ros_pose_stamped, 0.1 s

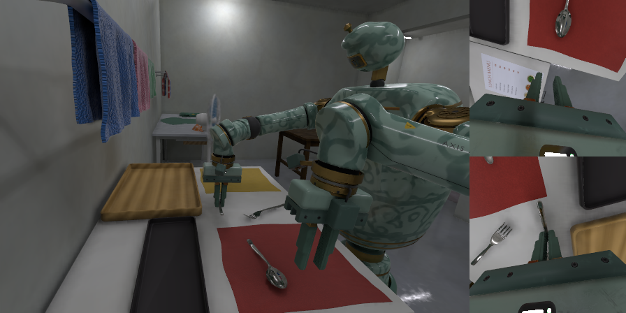R 526 -42 50, 3 -1 -100, 100 -2 3, 6. L 450 352 139, 13 0 -99, -99 -1 -13, 24. Base. Camera 652 645 386, -23 -94 -26, -97 22 6
right_pose: {position: {x: 0.5262, y: -0.0420, z: 0.0498}, orientation: {x: 0.714, y: 0.700, z: 0.010, w: 0.014}}
right_gripper: {position: 0.0056}
left_pose: {position: {x: 0.4505, y: 0.3523, z: 0.1388}, orientation: {x: -0.709, y: 0.702, z: -0.045, w: 0.048}}
left_gripper: {position: 0.0235}
base: {forward: 0.0000, left: 0.0000, turn_left: 0.000}

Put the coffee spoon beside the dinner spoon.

right_pose: {position: {x: 0.5129, y: -0.0129, z: 0.0569}, orientation: {x: 0.710, y: 0.704, z: 0.012, w: 0.015}}
right_gripper: {position: 0.0047}
left_pose: {position: {x: 0.4504, y: 0.3523, z: 0.1388}, orientation: {x: -0.709, y: 0.702, z: -0.046, w: 0.048}}
